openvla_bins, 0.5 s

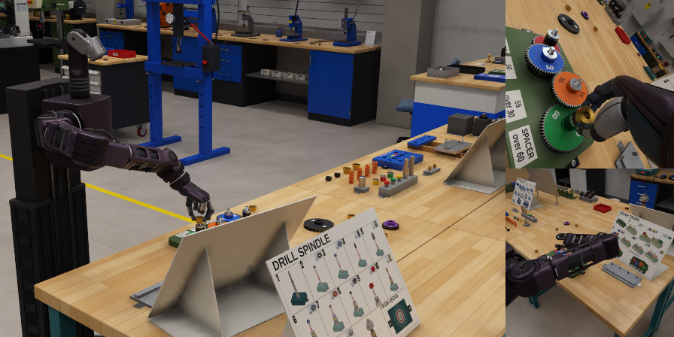R -161 148 1981, -1 96 29, 100 3 -7, 22, tips 13 23 104, 20 57 105, 6 57 105, -8 34 48, -18 34 44. Base. Camera 1671, 2 -96 -29

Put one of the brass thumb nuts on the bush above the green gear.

128 129 129 128 135 130 22 128 127 128 128 127 128 128 128 128 128 128 128 128 129 127 128 128 128
